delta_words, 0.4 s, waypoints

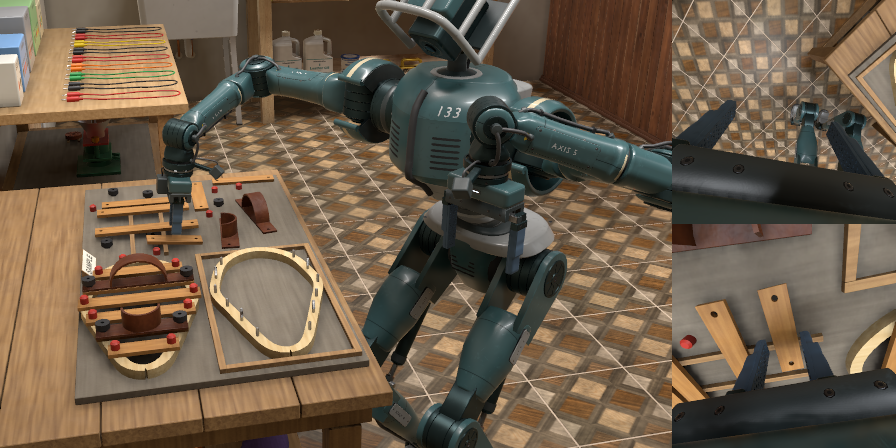R -353 791 1769, -11 99 -4, 27 -1 -96, 38. L 223 580 1200, 0 100 0, -69 0 72, 110. Base. Camera 855, 0 41 91, 100 0 0

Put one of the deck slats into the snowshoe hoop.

R left 1 down 13 near 1 tipnear 1 L right 0 B500500500
